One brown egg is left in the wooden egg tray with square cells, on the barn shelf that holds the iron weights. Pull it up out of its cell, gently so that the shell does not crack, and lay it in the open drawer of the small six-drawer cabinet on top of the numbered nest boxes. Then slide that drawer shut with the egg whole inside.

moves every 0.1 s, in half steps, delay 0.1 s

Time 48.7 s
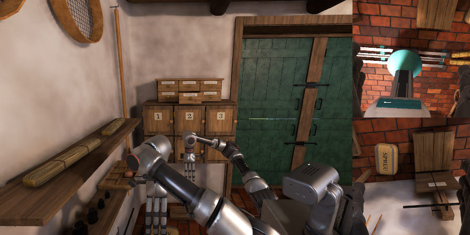C513 R521646480500600500498500400126t500425645i523574647m500574647r477574647e595618503 L485608363500600500502500600126t500576645i523426647m500426647r477426647e542587312

hold
Ri500503499r500503499
Ri500511495r500511495
Ri500517491r500517491
Ri500521487r500521487
Ri500517489r500517489
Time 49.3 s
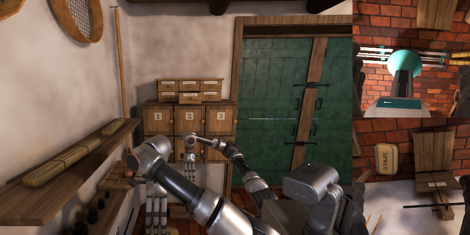C513 R521646480500600500498500400126t500425645i523586641m500574647r477586641e595618503 L485608363500600500502500600126t500576645i523426647m500426647r477426647e542587312

Ri500512492r500512492
Ri500507494r500507494
Ri500504496r500504496
hold
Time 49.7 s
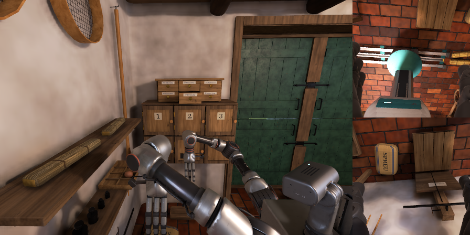C513 R521646480500600500498500400126t500424645i523600631m500574647r477600631e595618503 L485608363500600500502500600126t500576645i523426647m500426647r477426647e542587312

B500496500
B500484500
B500469501
B500455501
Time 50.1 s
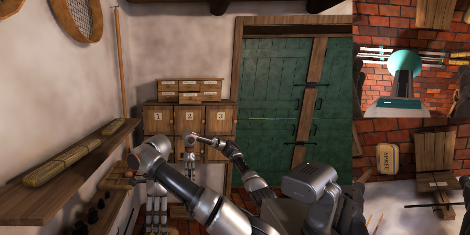C513 R521645483500600501498501400126t500424645i523602629m500574647r477602629e595618506 L485608365500600501502499600126t500576645i523426647m500426647r477426647e542587315

B500446501
B500442501
B500443501
B501449501
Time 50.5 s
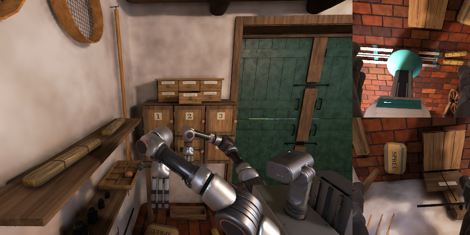C513 R522646508500600500498500400126t500424645i523602629m500574647r477602629e595618528 L486608390500600500502500600126t500576645i523426647m500426647r477426647e543587337

B500459501
B499472500
B500487500
hold
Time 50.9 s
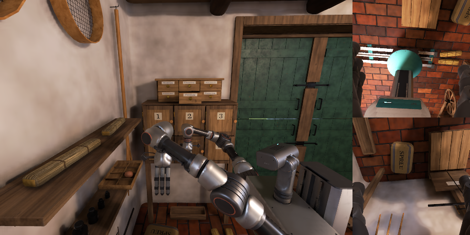C513 R522646525500600499498499400126t500424645i523602629m500574647r477602629e596618547 L486608407500600500502500600126t500576645i523426647m500426647r477426647e543587356

hold
hold
hold
hold
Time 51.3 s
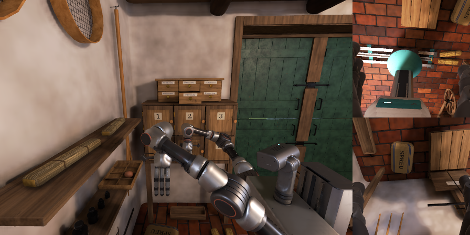C513 R522646523500600500498500400126t500424645i523602629m500574647r477602629e595618546 L486608405500600500502500600126t500576645i523426647m500426647r477426647e543587355

hold
hold
hold
hold
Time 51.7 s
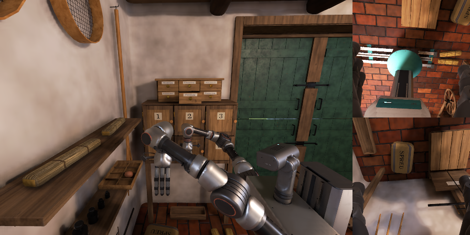C513 R522646523500600500498500400126t500424645i523602629m500574647r477602629e595618547 L486608405500600500502500600126t500576645i523426647m500426647r477426647e543587355

R479498490499500504500t500502500m500499500
R455494478501502508500t500507500m500493500e469488489
R435490465500502510500t500512500m500488500e452488484
R420488458500502514500t500511500m500489500
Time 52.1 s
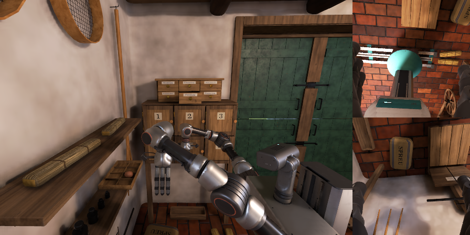C513 R515645520496600500497500400123t500429645i523602629m500569647r477602629e592616545 L486608406500600500502500600126t500576645i523426647m500426647r477426647e543587356

R410486457499502516500t500510499m500490499
R408486454499504518500t500507499m500489499
R409486452499504518500t500506500m500489500
R406486454499502518500t500506500m500488500
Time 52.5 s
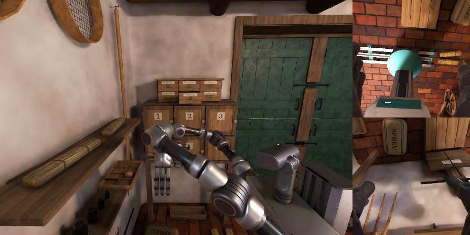C513 R493642509484599500495499400095t500441645i523602629m500553646r477602629e577609537 L486608406500600500502500600126t500576645i523426647m500426647r477426647e543587356

R406486454499502518500t500507500m500487500
R406486454499504518500t500508500m500488500e447474455
R408486454501504518500t500509500m500489500
R408486454501502518500t500509500m500495500
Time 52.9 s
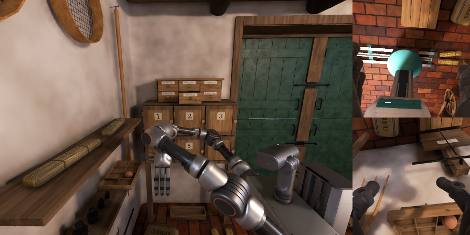C513 R475639500474597500493498400076t500447645i523602629m500541647r477602629e567604530 L486608406500600500502500600126t500576645i523426647m500426647r477426647e543587356

R406486454499502518500t500509500m500496500
R406486454499504518500t500509500
R406486454501504520500t500509500m500498500
R408486454501502520500t500499500m500497500
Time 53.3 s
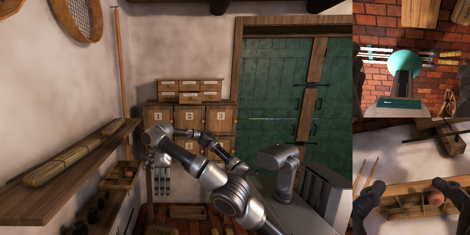C513 R455636490463593501491497400062t500456645i523602629m500536647r477602629e554602518 L486608406500600500502500600126t500576645i523426647m500426647r477426647e543587356

R415486460501502516500t500506499i500499501m500486498r500499501
R427488466500502514500t500502500i500500501m500499500r500500501
R444490472500502512500t500505499
R461492481500502510500t500503500
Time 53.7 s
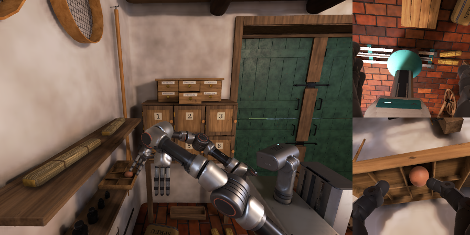C513 R437634481453588501490496401052t500460645i523603629m500530646r477603629e543603505 L486608405500600500502500600126t500576645i523426647m500426647r477426647e543587356

R479496490m500504500
R494498499m500502500
Rt500501500
hold
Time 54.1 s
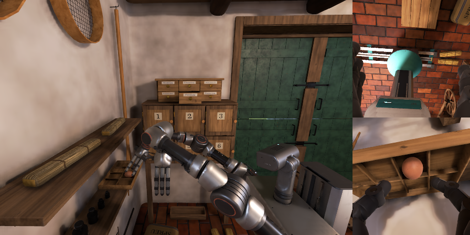C513 R433633480450587501489495401054t500463645i523602629m500535646r477602629e540604500 L486608406500600500502500600126t500576645i523426647m500426647r477426647e543587356

R498502500
R486512500500500498500
R472524499501500496500
R462536500499500494500
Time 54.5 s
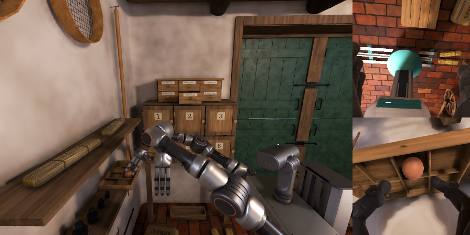C513 R431635480451587501489496401054t500463645i523602629m500535646r477602629e538605499 L486608406500600500502500600126t500576645i523426647m500426647r477426647e543587356

R459542501499500494500t500503500m500497500
R467540501501500496500t500502500
R480534501501500496500t500506499i500497502m500491499r500497502
R490522500t500501500i500500499m500499500r500500499
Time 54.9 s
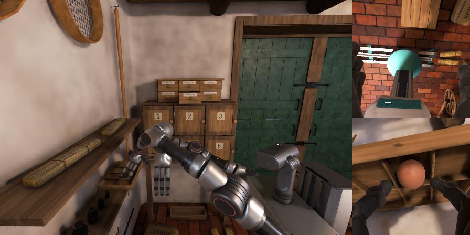C513 R424644480455590501489496401049t500465645i523602630m500532646r477602630e529614488 L486608405500600500502500600126t500576645i523426647m500426647r477426647e543587356

R494514499t500504499i500499501m500495499r500499501
Rt500500501i500502498m500503500r500502498
hold
R500502500i500501499m500503501r500501499
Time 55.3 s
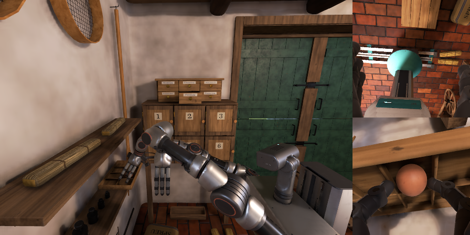C513 R423646480456590501489496401046t500467645i523601630m500530646r477601630e529615488 L486608406500600500502500600126t500576645i523426647m500426647r477426647e543587356

Rt500502500m500498501
Rt500508500m500491501
Rt500502500m500498500
R498502500t500507499i500497503m500493498r500497503
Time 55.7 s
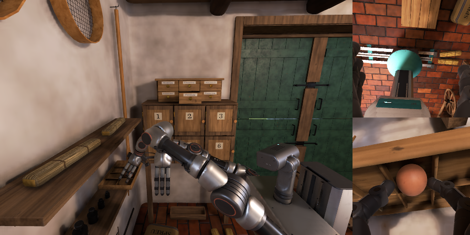C513 R423646480455590501489496401041t500469645i523603629m500527647r477603629e529615488 L486608406500600500502500600126t500576645i523426647m500426647r477426647e543587356

Rt500509498i500494505m500490497r500494505
Ri500494505r500494505
Rt500506499i500494505m500494499r500494505
Rt500504499i500494505m500496499r500494505
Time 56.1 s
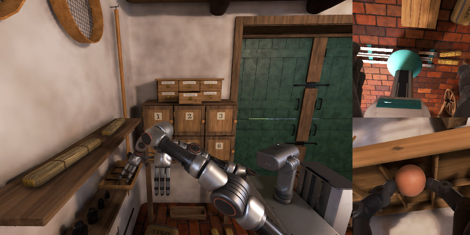C513 R423646480456590501489496401036t500472645i523598633m500525646r477598633e529615487 L486608405500600500502500600126t500576645i523426647m500426647r477426647e543587356

Ri500494505r500494505
Ri500496502r500496502
Rt500503500i500501499r500501499
hold
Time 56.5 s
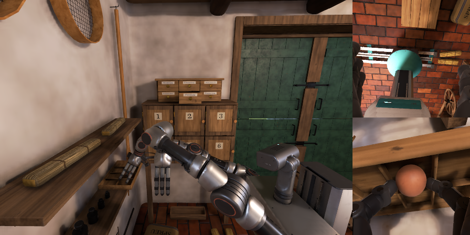C513 R423646480456590501489496401036t500472645i523592638m500526646r477592638e529615488 L486608406500600500502500600126t500576645i523426647m500426647r477426647e543587356

R502494500
R502486500500500502500
R504472501499500506500
R512460500498500510500
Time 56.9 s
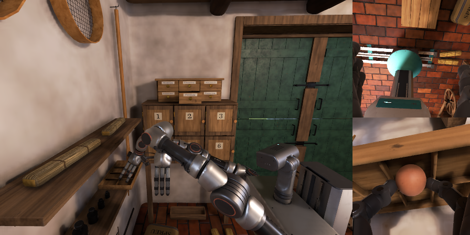C513 R423644480455589501489495401036t500472645i523591639m500526646r477591639e529614488 L486608406500600500502500600126t500576645i523426647m500426647r477426647e543587356

R531454499498502510500
R553456501496502510500e559450573
R576460505492502509500
R594464509491506505500
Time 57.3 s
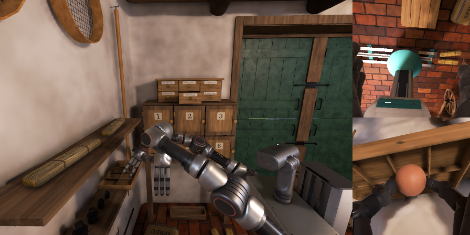C513 R431634480448585500488493401036t500472645i523591639m500526646r477591639e537606498 L486608405500600500502500600126t500576645i523426647m500426647r477426647e543587355

R596468522488516498500t500505499m500493499
R588472533483524491500i500503498m500492498r500503498
R573478534484524487500t500506498i500502499m500491498r500502499
R560484532486522486500i500500499m500490497r500500499
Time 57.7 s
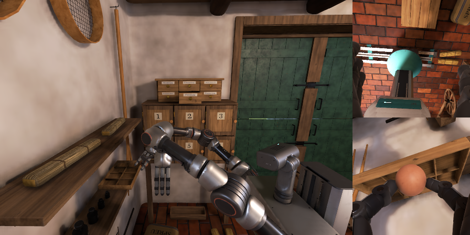C513 R451628485449586498475484404036t500472645i523591638m500526646r477591638e554600515 L486608406500600500502500600126t500576645i523426647m500426647r477426647e543586355

R546488528490520488500t500506498i500498501r500498501
R535490522493516491500i500497502r500497502
R520494511495508495500t500505499i500493504m500492498r500493504
Rt500503499i500496503m500495499r500496503
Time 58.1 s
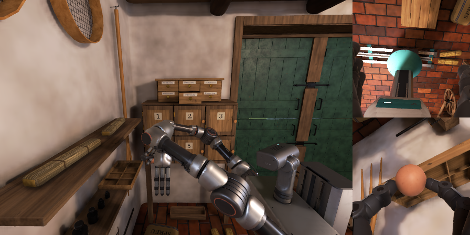C513 R461625490455589498462479410035t500472645i523589640m500526646r477589640e561598521 L486608406500600500502500600126t500576645i523426647m500426647r477426647e543586355

R500500502500500498500i500499500m500496499r500499500
R498500500
Ri500504497r500504497
hold
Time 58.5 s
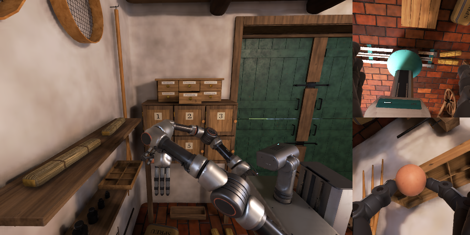C513 R460625490455590498462479410036t500472645i523587641m500526646r477587641e560598520 L486608405500600500502500600126t500576645i523426647m500426647r477426647e543586355

R500496500 L500496500
R500490500e502486498 L500490500e500492502
R500484500e504478499 L500484500e500482498
R502476500e502474500 L500478500e500474498
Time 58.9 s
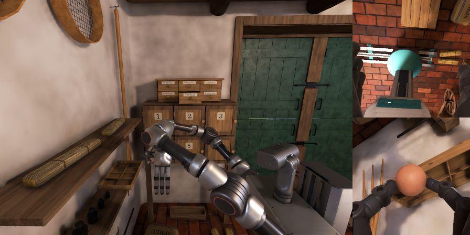C513 R460623490456590498462479410036t500472645i523590639m500526646r477590639e560596520 L486606406500600500502500600126t500576645i523426647m500426647r477426647e543585356

R500472500e500472502 L500472500e500470500
R500466500e500466500 L500466500e500464500
R500460500e500460500 L500460500e500462500
R500452500e500456498 L500454500e497462504
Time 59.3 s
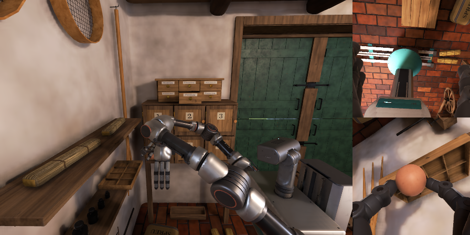C513 R461617490456590498462479410036t500472645i523590639m500526646r477590639e560591520 L486600406500600500502500600126t500576645i523426647m500426647r477426647e543580356

R500448500e500454498 L500448500e496466510
R500450500e500456498 L500450500e496466510
R500454500e500458498 L500454500e497464506
R500458500e500458500 L500458500e500460502
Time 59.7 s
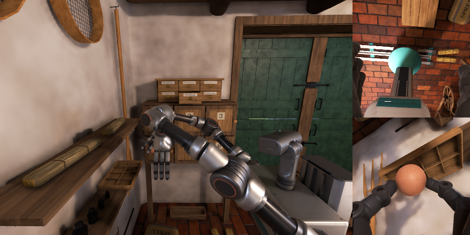C513 R461605490455590498462479410036t500472645i523590639m500526646r477590639e560579519 L486588406500600500502500600126t500576645i523426647m500426647r477426647e543570357

R500460498e502458500 L500460500e500456498
R500460500e502458500 L500460500e500456498
R500458500e500458500 L500458500e500458500
R500456500e500458500 L500458500e500458500
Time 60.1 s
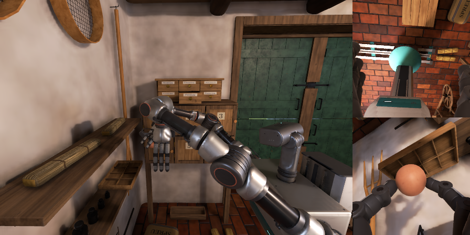C513 R461596490455590498462479410036t500472645i523590639m500526646r477590639e560569519 L486579406500600500502500600126t500576645i523426647m500426647r477426647e543560357

R500460500e500460502 L500460500e500456498
R500458500e500458502 L500458500e500458500
R500456500e500456500 L500456500e500460502
R500456500e502458500 L500458500e500458500
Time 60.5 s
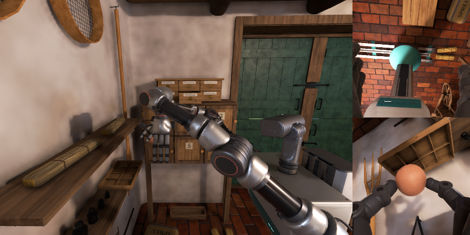C513 R460587490455590498462479410036t500472645i523590639m500526646r477590639e560560519 L486570406500600500502500600126t500576645i523426647m500426647r477426647e542551357

R500460500e502460502 L500460500e502456498
R500458500e500458500 L500458500e500460502
R500458500e500458500 L500458500e500462502
R500460500e502460500 L500460500e500460500
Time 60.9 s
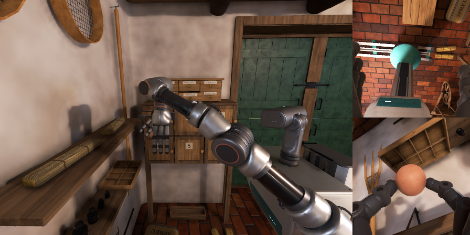C513 R460579490455590498462479410036t500472645i523590639m500526646r477590639e560553519 L486562406500600500502500600126t500576645i523426647m500426647r477426647e543544357

R500460500e502460502 L500460500e500458498
R500460500e502458502 L500460500e501456496
R500458500e500458500 L500458500e500456500
R500458500e500458500 L500458500e500458500
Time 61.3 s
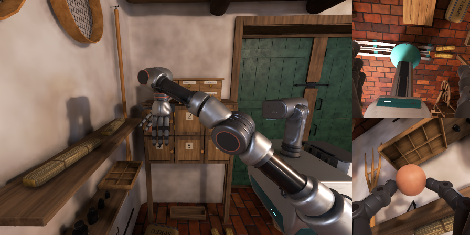C513 R460570490455590498462479410036t500472645i523590639m500526646r477590639e560544520 L486553406500600500502500600126t500576645i523426647m500426647r477426647e542535357

R500456500e500458500 L500456500e500460502
R500458500e502458500 L500458500e500458500
R500458500e502458500 L500458500e500458500
R500458498e502458502 L500460500e500456498
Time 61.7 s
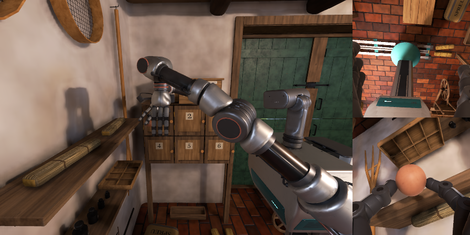C513 R460561490455590498462479410036t500472645i523590639m500526646r477590639e560535519 L486543406500600500502500600126t500576645i523426647m500426647r477426647e543526357

R500454498e500458500 L500456500e500458502
R500458500e502458502 L500458500e502456498
R500458500e502458500 L500458500e500458500
R500458500e502458500 L500458500e500460500
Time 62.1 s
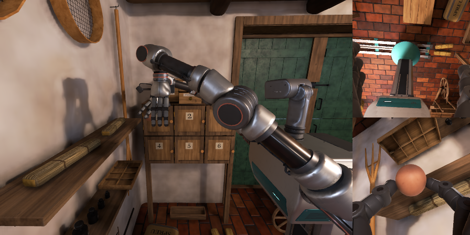C513 R460551490455590498462479410036t500472645i523590639m500526646r477590639e560526519 L486534406500600500502500600126t500576645i523426647m500426647r477426647e543517357

R500458500e502458500 L500460500e500458498
R500458500e502458502 L500460500e500456498
R500456500e500458500 L500456500e500458500
R500458500e502458502 L500458500e500456500
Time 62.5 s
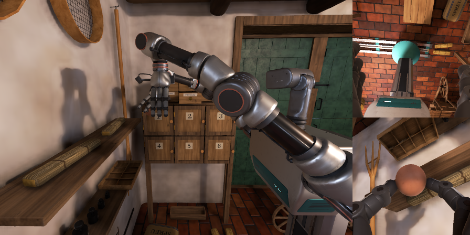C513 R460542490455590498462479410036t500472645i523590639m500526646r477590639e560517519 L486525406500600500502500600126t500576645i523426647m500426647r477426647e543508357

R500458500e502458500 L500458500e500456500
R500458500e502458500 L500456500e500456498
R500458500e502458502 L502458500e503454496
R500462500e502460502 L500464500e503452494
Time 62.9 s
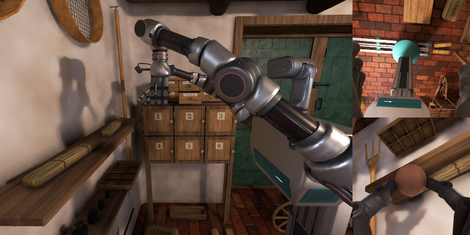C513 R460533490455590498462479410036t500472645i523590639m500526646r477590639e560507520 L486516406500600500502500600126t500576645i523426647m500426647r477426647e543498357

R502468500e501462504 L500468500e504450490
R500476500e501470504 L500474500e503460492
R500482500e502480502 L500480500e503476496
R500488500e502488500 L500488500e500490500
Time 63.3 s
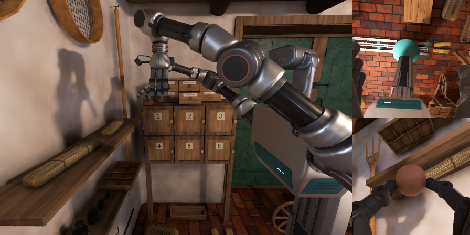C513 R461527490455590499462479410036t500472645i523590639m500526646r477590639e560499520 L486509406500600500502500600126t500576645i523426647m500426647r477426647e543488356

R500492500 L500494500e500496500
hold
hold
R513494518498506502500
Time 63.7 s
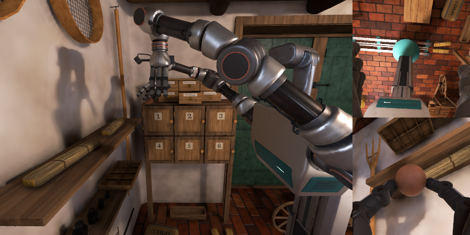C513 R461526490456590498462479410036t500472645i523590639m500526646r477590639e561498520 L486508406500600500502500600126t500576645i523426647m500426647r477426647e543487355

R528490541496514501500
R544486564493520503500
R554482578491524503500
R559482585491526503500
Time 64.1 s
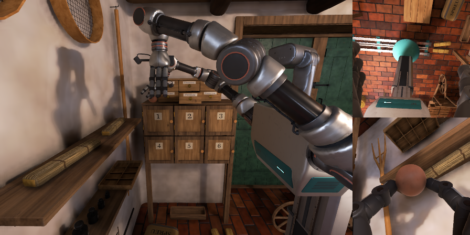C513 R467523500454589500452475416036t500472645i523590639m500526646r477590639e567499525 L486508405500600500502500600126t500576645i523426647m500426647r477426647e543487355

R557480584491526503500e549528545
R557480584492528501500t500503500m500493499
R557482584492528501500t500504500i500498501m500492498r500498501
R557482584491528503500i500496502m500491498r500496502
